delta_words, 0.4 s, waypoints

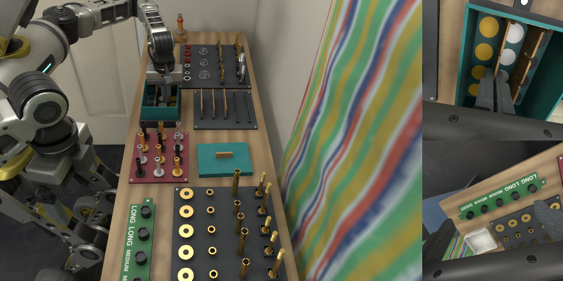R -221 507 352, 0 100 0, 17 0 99, 110. L -123 728 885, 0 100 0, -100 0 -4, 2. Base. Camera 777, 3 72 69, 100 -4 0

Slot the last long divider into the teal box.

L down 10 close 2 B500500500
